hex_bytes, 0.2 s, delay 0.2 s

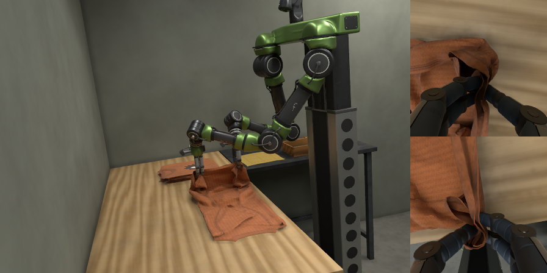R 105 523 1740, -4 100 -1, -9 0 100, 0, tips 0 -8 145, 12 5 147, -12 4 147. L -90 525 1700, 0 100 0, -20 0 98, 0, tips 0 11 145, 12 -4 146, -12 -4 148. Base. Camera 646, -2 20 98, 99 12 0

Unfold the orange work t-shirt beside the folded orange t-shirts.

80C8F68868078177CFFFF8008008008008008008008008008078F5884800800800FFF800800800800800800800800800800800800
